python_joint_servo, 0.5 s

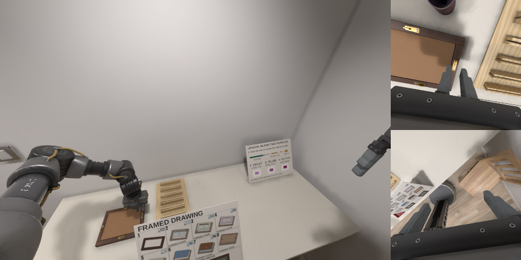R joints -25 141 38 108 -74 42 142, 453 -380 563, 0 0 -100, 0 -100 0, 110. L joints 74 53 -117 97 -51 -14 -21, 427 408 76, 0 0 -100, 46 -89 0, 18. Torso joints 903. Base. Head 14 32. Camera 138 21 821, 82 21 -53, 25 -97 0
right.servo_j([-0.440, 2.460, 0.664, 1.883, -1.297, 0.739, 2.483])
right.gripper.move(0.110)
left.servo_j([1.298, 0.925, -2.046, 1.693, -0.896, -0.236, -0.374])
left.gripper.move(0.018)
torso.move(0.903)
base.move(0.000, 0.000, 0.000)
head.move(0.249, 0.560)

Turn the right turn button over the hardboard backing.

right.servo_j([-0.439, 2.460, 0.666, 1.886, -1.296, 0.740, 2.486])
left.servo_j([1.222, 0.889, -2.046, 1.607, -0.825, -0.238, -0.410])
